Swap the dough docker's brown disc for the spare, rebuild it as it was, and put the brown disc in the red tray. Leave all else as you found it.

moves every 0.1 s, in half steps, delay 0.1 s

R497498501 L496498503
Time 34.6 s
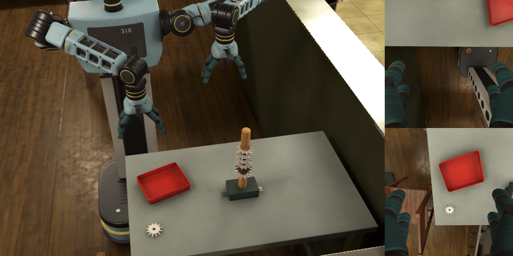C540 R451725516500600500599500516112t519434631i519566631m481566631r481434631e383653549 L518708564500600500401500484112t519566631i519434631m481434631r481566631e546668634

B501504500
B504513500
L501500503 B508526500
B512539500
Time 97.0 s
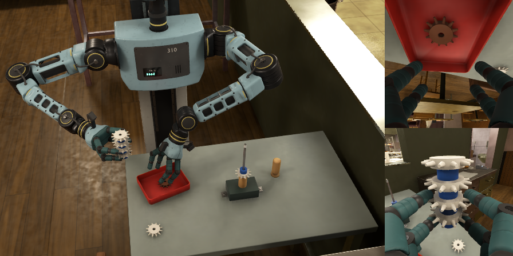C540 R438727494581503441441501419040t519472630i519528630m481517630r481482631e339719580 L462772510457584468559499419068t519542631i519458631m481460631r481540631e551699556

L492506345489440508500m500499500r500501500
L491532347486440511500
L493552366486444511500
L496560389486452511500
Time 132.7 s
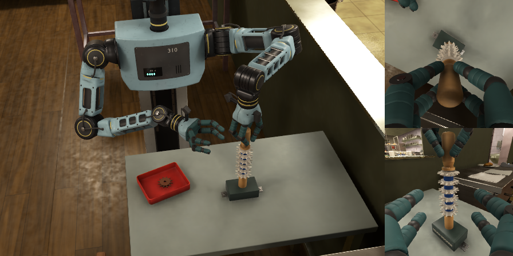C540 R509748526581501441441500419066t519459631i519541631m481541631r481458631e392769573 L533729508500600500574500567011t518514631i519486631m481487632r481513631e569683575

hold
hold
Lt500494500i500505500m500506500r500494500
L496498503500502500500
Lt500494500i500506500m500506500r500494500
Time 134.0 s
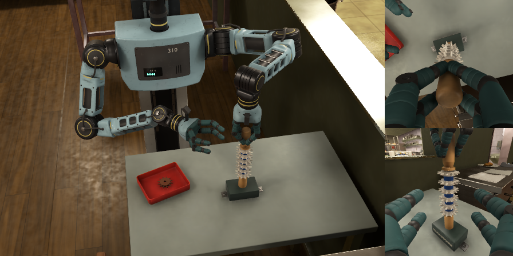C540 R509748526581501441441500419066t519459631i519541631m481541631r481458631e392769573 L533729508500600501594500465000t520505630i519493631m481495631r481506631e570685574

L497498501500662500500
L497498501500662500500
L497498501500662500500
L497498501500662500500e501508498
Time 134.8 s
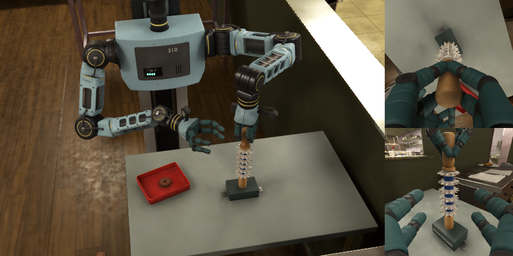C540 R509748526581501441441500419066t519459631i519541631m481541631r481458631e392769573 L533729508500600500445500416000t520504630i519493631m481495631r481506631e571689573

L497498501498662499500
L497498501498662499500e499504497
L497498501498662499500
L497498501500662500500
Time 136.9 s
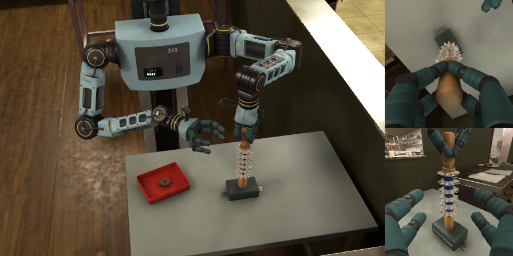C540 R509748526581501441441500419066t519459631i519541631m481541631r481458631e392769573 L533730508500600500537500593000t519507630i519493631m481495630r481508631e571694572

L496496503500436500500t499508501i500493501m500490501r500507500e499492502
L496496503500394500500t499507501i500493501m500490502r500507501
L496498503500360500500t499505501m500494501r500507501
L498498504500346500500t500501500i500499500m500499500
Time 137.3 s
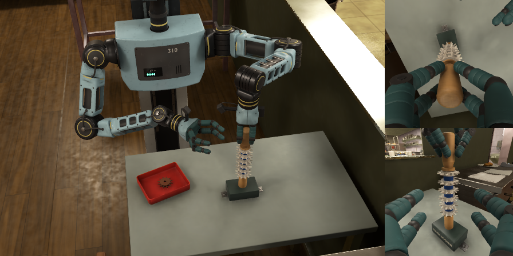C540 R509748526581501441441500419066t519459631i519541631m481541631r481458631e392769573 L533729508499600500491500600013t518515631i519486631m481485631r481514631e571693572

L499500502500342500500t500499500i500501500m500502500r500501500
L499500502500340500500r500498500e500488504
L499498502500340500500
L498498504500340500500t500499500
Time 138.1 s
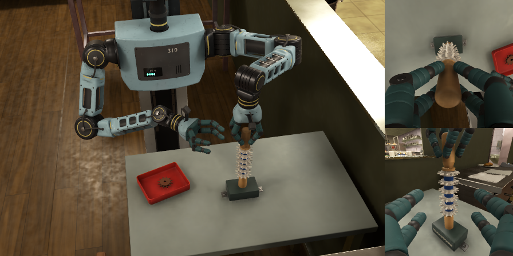C540 R509748526581501441441500419066t519459631i519541631m481541631r481458631e392769573 L533729508499600500404499472011t518513631i519486631m481487631r481514631e571691573

L498498504501340498500
L498498504500340500500
L496498503500340500500
L497498501500340500500
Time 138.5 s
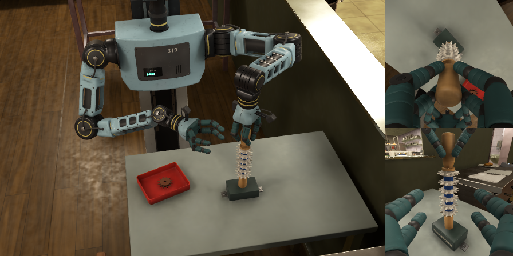C540 R509748526581501441441500419066t519459631i519541631m481541631r481458631e392769573 L533729509500600500461500408011t518513631i519486631m481487631r481514631e571689574

L497498501500340500500
L497500501500342500500e496486500
L499500502500342500500
L499498502501340498500
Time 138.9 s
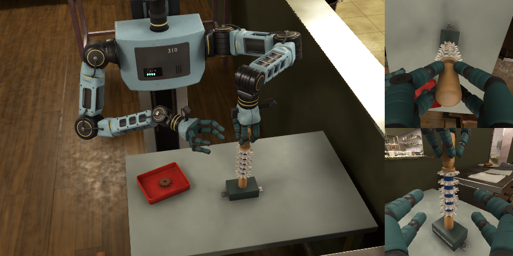C540 R509748526581501441441500419066t519459631i519541631m481541631r481458631e392769573 L533729508500600500547500412011t518513631i519486631m481487631r481514631e571687574

L499498502500340500500
L497498501500340500500
L497498501500340500500
L498498504500340500500e495484502
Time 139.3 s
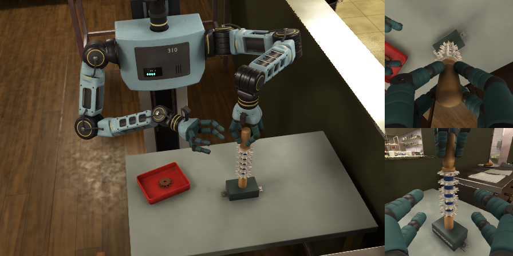C540 R509748526581501441441500419066t519459631i519541631m481541631r481458631e392769573 L533729508500600500598500481011t518514631i519486631m481487631r481514631e570685574

L498498504500340500500
L498498504500348500500
L497498501500390500500
L499498502500438500500
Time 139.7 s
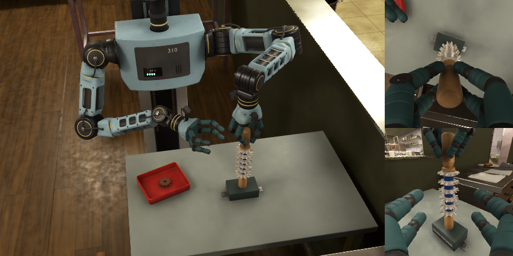C540 R509748526581501441441500419066t519459631i519541631m481541631r481458631e392769573 L533729508500600500581500559011t518514631i519487631m481487631r481514631e570683575

hold
hold
hold
hold
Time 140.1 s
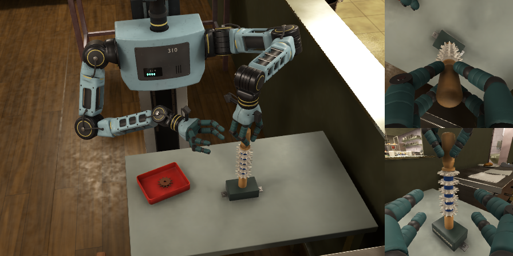C540 R509748526581501441441500419066t519459631i519541631m481541631r481458631e392769573 L533729508500600500574500567011t518514631i519487631m481487631r481514631e570683575

Lt500494500i500505500m500506500r500495500
L497500501500502500500
Lt500494500i500506500m500506500r500495500
L497500501500512500500t500494500i500506500m500506500r500494500
L497500501500552500500m500506499r500494499
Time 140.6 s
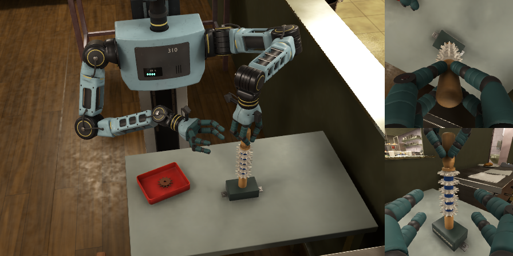C540 R509748526581501441441500419066t519459631i519541631m481541631r481458631e392769573 L533729508500600500575500566002t518509632i519491632m481491632r481510632e570683575

L497500501500600500500t500494497i500507497m500509496r500492497
L497500501500638500500t500488494i500516492m500517492r500483492
L497500501500654500500t500483491i500524486m500524486r500475486e502512496
L499498502500660500500i500525486m500524486r500476486
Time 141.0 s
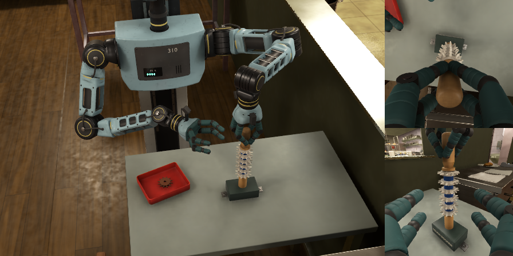C540 R509748526581501441441500419066t519459631i519541631m481541631r481458631e392769573 L533730508500600501600500509000t519505631i519493631m481495631r481507631e570685574

L499498502500662500500
L499498502500662500500r500477487
L497498501500662500500e501508498
L497498501498662499500
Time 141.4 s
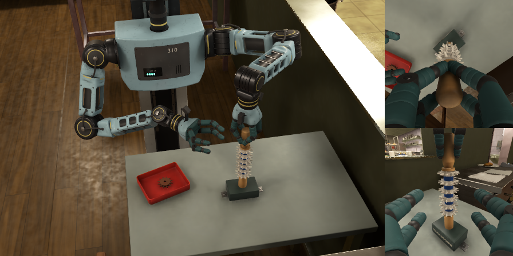C540 R509748526581501441441500419066t519459631i519541631m481541631r481458631e392769573 L533730508500600501569501428000t520504631i519493631m481495631r481507631e570687574

L497498501498662499500
L497498501500662500500
L497498501500662500500
L497498501500662500500
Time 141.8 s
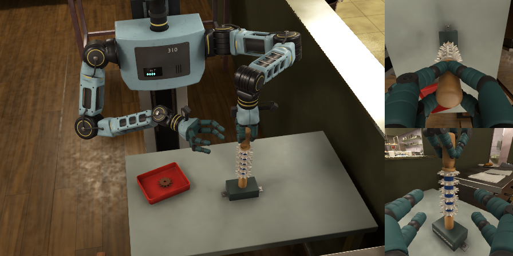C540 R509748526581501441441500419066t519459631i519541631m481541631r481458631e392769573 L533730509500600500487500401000t520504631i519493631m481495631r481507631e571689573

L497498501500662500500e499506497
L497498501500662500500
L497498501500662500500
L497498501499662502500
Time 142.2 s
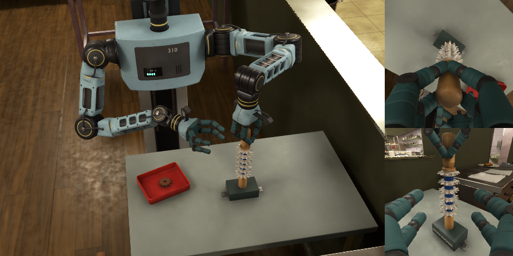C540 R509748526581501441441500419066t519459631i519541631m481541631r481458631e392769573 L533730509500600500414500449000t520504631i519493631m481495631r481507631e571690573

L497498501499662502500
L497498501500662500500
L497498501500662500500e499504497
L496498500500662500500
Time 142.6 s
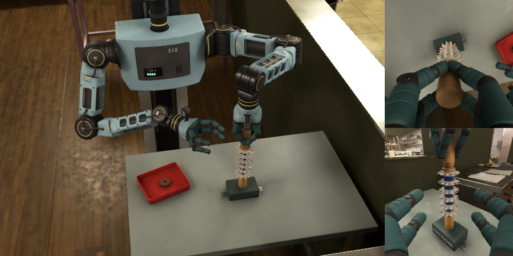C540 R509748526581501441441500419066t519459631i519541631m481541631r481458631e392769573 L533730508500600500406500535000t520504631i519493631m481495631r481507631e571692573

L496498500500662500500
L496498500500662500500
L496498503500662500500
L496498503500662500500m500522487
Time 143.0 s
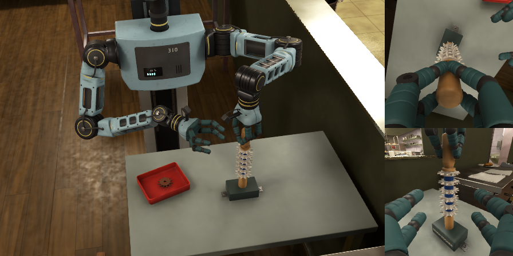C540 R509748526581501441441500419066t519459631i519541631m481541631r481458631e392769573 L533730508500600500469500595000t520504631i519493631m481495631r481507631e571693572

L496498503500654500500
L496498503500612500500e497500496
L496498503500564500500
hold
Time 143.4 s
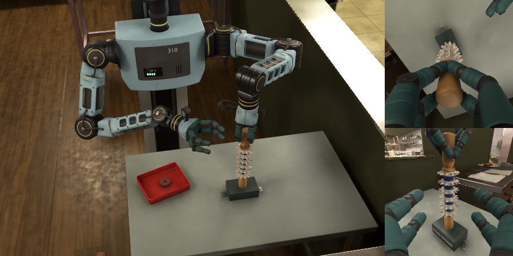C540 R509748526581501441441500419066t519459631i519541631m481541631r481458631e392769573 L533730508500600500537500593000t520504631i519493631m481495631r481507631e571694572

hold
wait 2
Lt499487493i500521488m500520489r500480489
L496498503500496500500t499496497i500511494m500509495r500490495
L496498503500488500500t499506500i500498499m500496499r500502499
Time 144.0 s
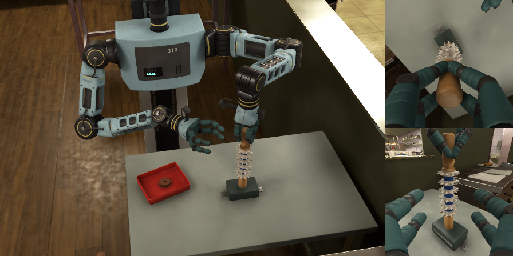C540 R509748526581501441441500419066t519459631i519541631m481541631r481458631e392769573 L533730508499600500539500592000t520505631i519493631m481495631r481507631e571693572

L496498503500476500500t499509500i500494500m500491500r500506500
L496498503500436500500t499509501i500493500m500491500r500507500
L496496503500394500500t499508501i500493501m500491501r500507501
L496496503501362498500t499504501i500495500m500493501r500507501
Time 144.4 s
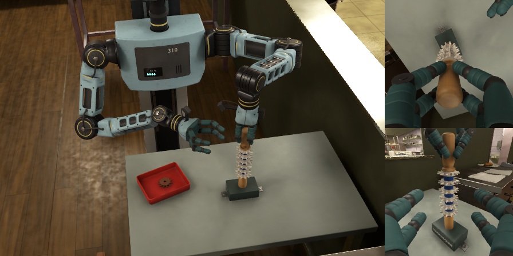C540 R509748526581501441441500419066t519459631i519541631m481541631r481458631e392769573 L533730508499600500512500599012t519514631i519487631m481487631r481513631e571693572

L497498501501346498500t500499500i500499500m500499500r500502500
L499500502500342500500i500501500e499490502
L499500502500340500500m500502500r500498500
L499498502498340499500
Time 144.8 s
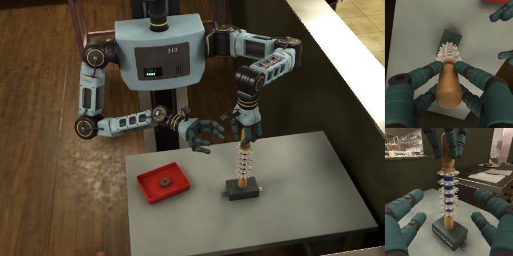C540 R509748526581501441441500419066t519459631i519541631m481541631r481458631e392769573 L533730508500600500432500574012t519514631i519486631m481485631r481515631e571692572

L498498504500340500500
L499498502500340500500
L497498501500340500500e497490501
L497498501500340500500
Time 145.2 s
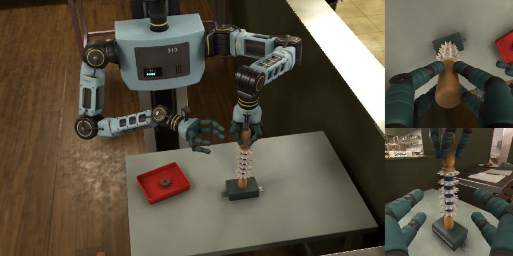C540 R509748526581501441441500419066t519459631i519541631m481541631r481458631e392769573 L533730508499600500400499494011t519513631i519486631m481486631r481513631e571691573

L497498501500340500500
L498498504500342500500
L498498504501342498500e497490501
L498500504501340498500
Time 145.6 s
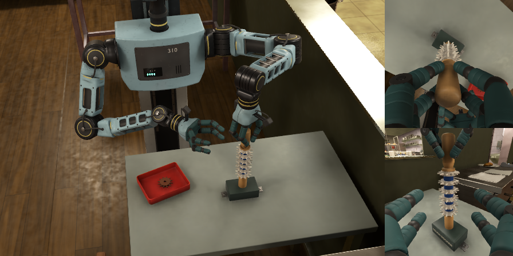C540 R509748526581501441441500419066t519459631i519541631m481541631r481458631e392769573 L533730508500600500441500419011t519513631i519486631m481486631r481513631e571690573

L497498501501340498500
L497498501500340500500e496486503
L497498501500340500500
L499498502500340500500
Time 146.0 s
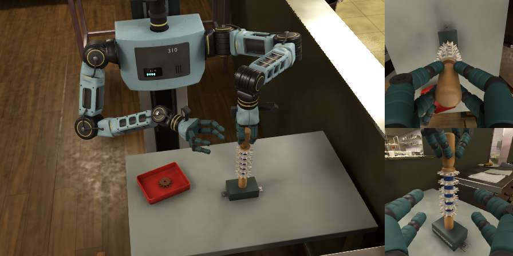C540 R509748526581501441441500419066t519459631i519541631m481541631r481458631e392769573 L533730508500600500526500403011t519513631i519486631m481486631r481513631e571688574

L499498502500340500500
L499500502500340500500
L497500501500340500500
L496498503500340500500e495482502
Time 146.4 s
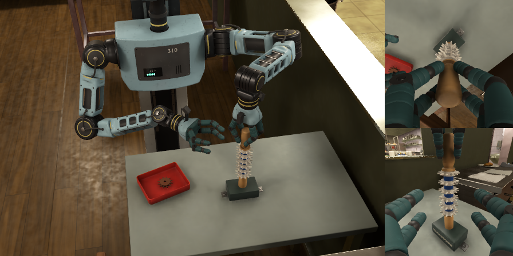C540 R509748526581501441441500419066t519459631i519541631m481541631r481458631e392769573 L533730508500600500591500459011t519513631i519486631m481486631r481513631e570686574

L498498504500340500500
L498498504500340500500
L499498502500350500500
L499498502500390500500
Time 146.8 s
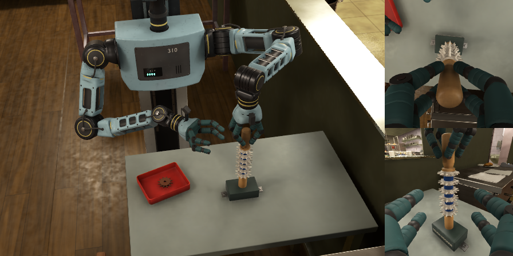C540 R509748526581501441441500419066t519459631i519541631m481541631r481458631e392769573 L533730508500600500590500545011t519513631i519486631m481486631r481513631e570684575

L497498501500438500500
hold
hold
hold
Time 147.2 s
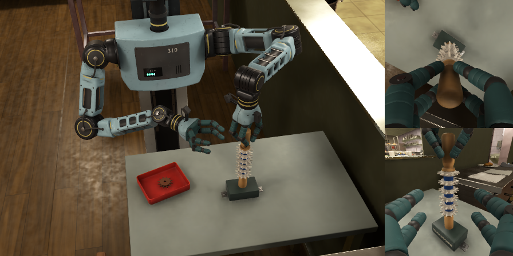C540 R509748526581501441441500419066t519459631i519541631m481541631r481458631e392769573 L533730508500600500574500567011t519513631i519486631m481486631r481513631e570683575

L499498502
Lt500495500i500506500m500505500r500495500
hold
Lt500495500i500506500m500505500r500495500
Lt500494500i500506500m500505500r500499500
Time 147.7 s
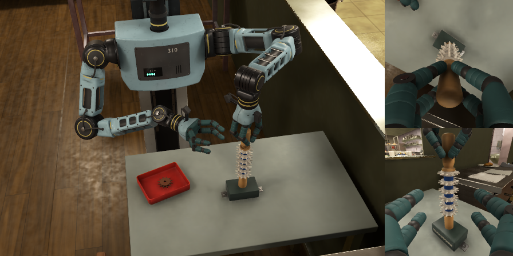C540 R509748526581501441441500419066t519459631i519541631m481541631r481458631e392769573 L533730508500600500574500567004t519510632i519490632m481489631r481511632e570683575

Li500501499m500506499
Lt500496498i500506498m500505498r500494498
Lt500491495i500514493m500513493r500485493
Lt500487492i500522488m500520488r500477488
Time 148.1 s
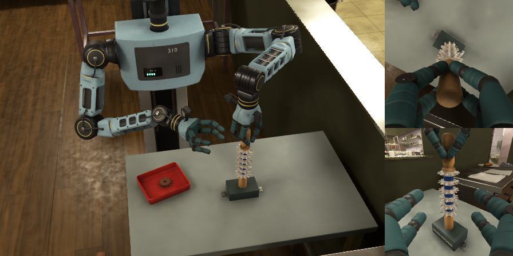C540 R509748526581501441441500419066t519459631i519541631m481541631r481458631e392769573 L533730508500600500574500567000t519507631i519492631m481492631r481509631e570683575

Lt500486492i500523487m500522488r500477487
Lt500488494i500519490m500518491r500481490
Lt499491496i500516492m500514493r500485493
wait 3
L499498502500546500500
L499498502500592500500
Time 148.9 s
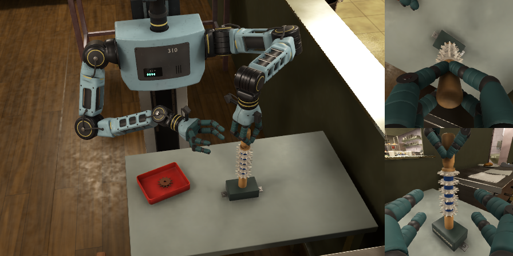C540 R509748526581501441441500419066t519459631i519541631m481541631r481458631e392769573 L533730508500600500575500566000t519506630i519494631m481494630r481507631e570683575

L499498502500630500500
L499498502500644500500t499490495i500517491m500515492r500483491
L497498501500648500500t499489494i500519490m500517491r500481490e498506495
L497498501500650500500t499487494i500521489m500519490r500479489
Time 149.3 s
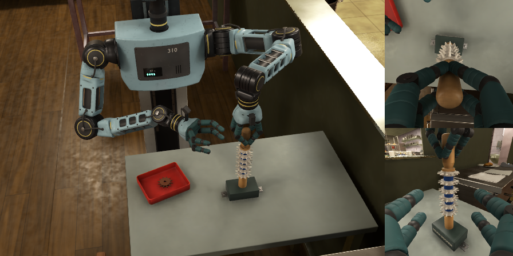C540 R509748526581501441441500419066t519459631i519541631m481541631r481458631e392769573 L533730508500600500600500505000t519506630i519494631m481494630r481507631e570686574

L497498501498650499500t499487493i500522487m500520489r500478488
L497498501498650499500
L497498501498650499500r500479488
L497498501500652500500
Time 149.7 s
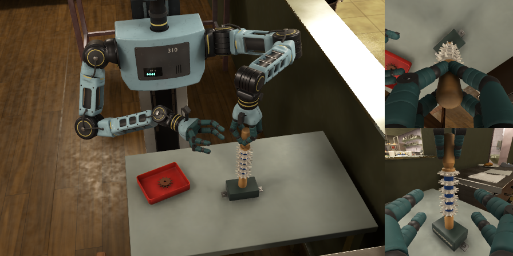C540 R509748526581501441441500419066t519459631i519541631m481541631r481458631e392769573 L533730509500600500571500430000t519505630i519494631m481494630r481506630e571687574

L497498501500652500500
L497498501500650500500e499506497
L497498501498650499500
L497498501498650499500
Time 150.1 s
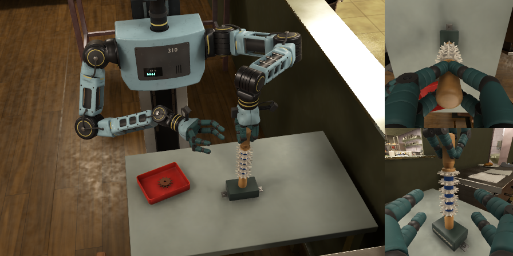C540 R509748526581501441441500419066t519459631i519541631m481541631r481458631e392769573 L533730509500600500495500400000t519505630i519494631m481494630r481506630e571689574

L497498501498650499500
L497498501500650500500
L497498501500650500500
L497498501500650500500e499504497
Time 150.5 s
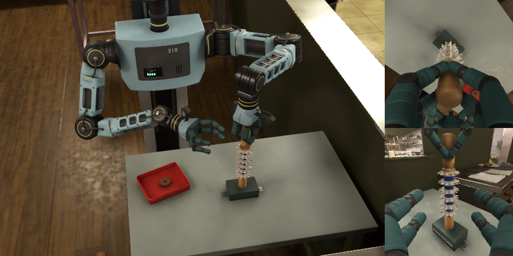C540 R509748526581501441441500419066t519459631i519541631m481541631r481458631e392769573 L533730509500600500423500436000t519505630i519494631m481494630r481506630e571691573

L497498501500650500500
L497498501500650500500
L497498501500652500500
L497498501500648500500
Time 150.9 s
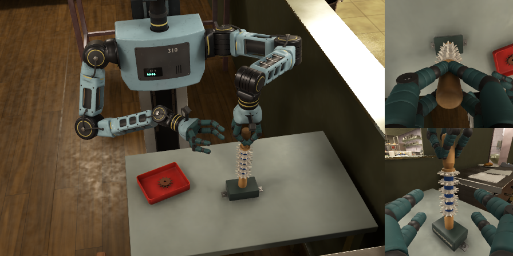C540 R509748526581501441441500419066t519459631i519541631m481541631r481458631e392769573 L533730508500600500401500514000t519505630i519494631m481494630r481507630e571691573

L496498503500634500500
L496498503500618500500
L496498503500600500500
L496498503500588500500e500502500
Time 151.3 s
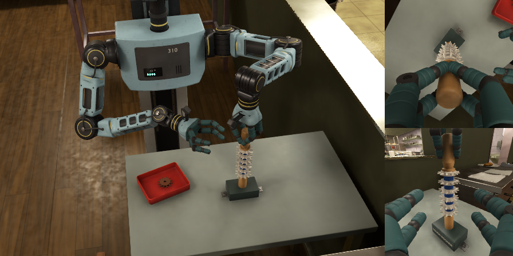C540 R509748526581501441441500419066t519459631i519541631m481541631r481458631e392769573 L533730508500600500436500577000t519504629i519493631m481496630r481507631e571693572

L495496502500580500500
L496498503500476500500t499490495m500516490
hold
hold
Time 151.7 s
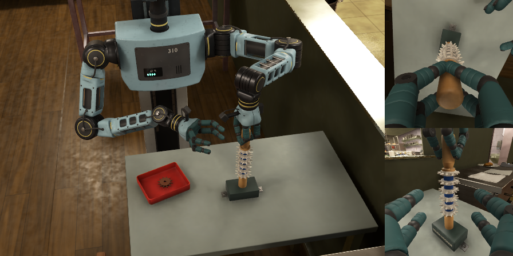C540 R509748526581501441441500419066t519459631i519541631m481541631r481458631e392769573 L533730508500600500455500589000t520502629i519492631m481498629r481509631e571693572

hold
hold
L496496503t499493496i500519490m500513492r500482490
Lt499507500i500502497m500497499r500499497
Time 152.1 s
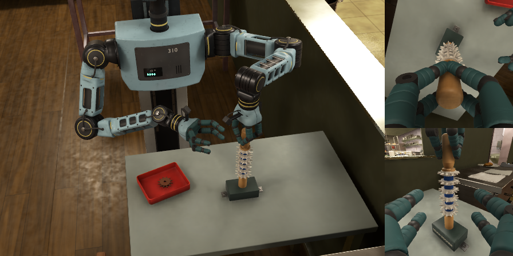C540 R509748526581501441441500419066t519459631i519541631m481541631r481458631e392769573 L533730508500600500442500582000t520503629i519493631m481497629r481507631e571693572

L496494503t499523502i500481500m500478502r500519500
L496492503t499525502i500474500m500471502r500526500
L496480503t499528502i500472501m500469502r500528501
L496470503t499514500i500485500m500483500r500515500
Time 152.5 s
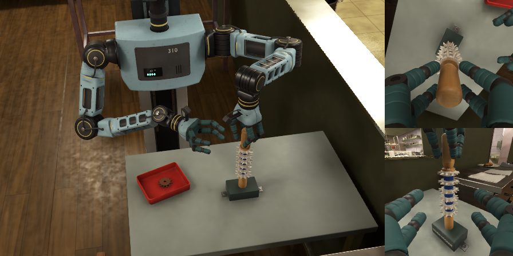C540 R509748526581501441441500419066t519459631i519541631m481541631r481458631e392769573 L533729509500600500442500582040t519528631i519472631m481472631r481528631e571692572

L499446502t500505500i500494500m500494500r500505500
L499422502e481454498
L499402502i500501500m500501500e473434500
L498398504e470426503
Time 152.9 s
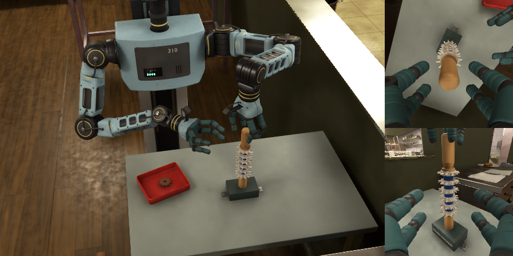C540 R509748526581501441441500419066t519459631i519541631m481541631r481458631e392769573 L533719508500600500442500582051t519534631i519466631m481466631r481533631e569687572

L496412503e471436504
L496436503e476452504
L499464502
L499482502
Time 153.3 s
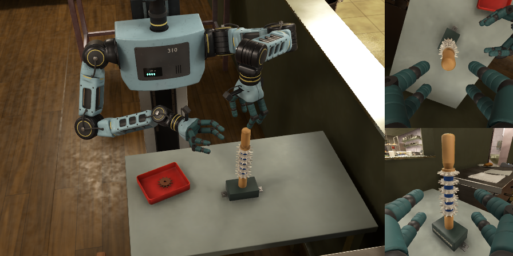C540 R509748526581501441441500419066t519459631i519541631m481541631r481458631e392769573 L533707509500600500442500582051t519533631i519467631m481466631r481533631e565678573

hold
hold
hold
hold
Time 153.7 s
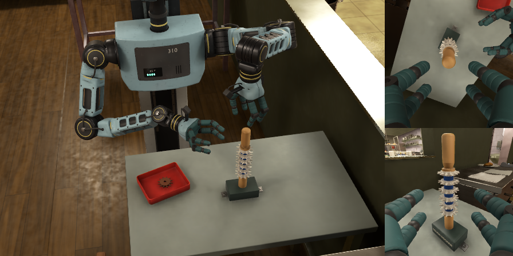C540 R509748526581501441441500419066t519459631i519541631m481541631r481458631e392769573 L533706508500600500442500582051t519533631i519467631m481466631r481533631e564677573

hold
hold
hold
hold
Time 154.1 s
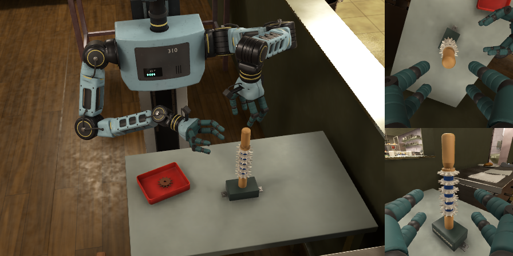C540 R509748526581501441441500419066t519459631i519541631m481541631r481458631e392769573 L533706508500600500442500582051t519533631i519467631m481466631r481533631e564677573

hold
hold
hold
hold
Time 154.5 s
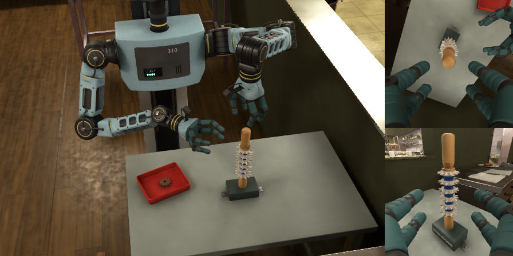C540 R509748526581501441441500419066t519459631i519541631m481541631r481458631e392769573 L533706508500600500442500582051t519533631i519467631m481466631r481533631e564677573

done
